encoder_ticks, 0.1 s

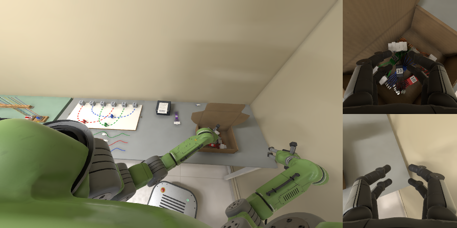R joints 43 -11 34 87 42 -86 71, 508 -500 150, 63 -20 -75, -5 -97 22, 37, tips 18 -27 146, 18 27 147, -18 27 147, -18 -27 146. L joints -38 -2 33 62 12 -62 113, 553 -147 68, 55 -34 -76, -54 -84 0, 34, tips 18 25 147, 18 -25 147, -18 -25 147, -18 25 147. Torso joints 785. Base. Head 19 53. Camera 103 21 823, 57 19 -80, 32 -95 0
2538,1924,2437,3041,2530,1069,2852,37,18,-27,146,18,27,147,-18,27,147,-18,-27,146,1620,2030,2427,2748,2189,1341,3337,34,18,25,147,18,-25,147,-18,-25,147,-18,25,147,785,0,0,2048,2259,2654

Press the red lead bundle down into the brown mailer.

2538,1925,2437,3041,2530,1069,2852,37,18,-27,146,18,27,146,-18,27,146,-18,-27,146,1616,2026,2455,2757,2210,1291,3377,18,18,15,147,18,-15,147,-18,-14,147,-18,15,147,785,0,0,2048,2259,2654
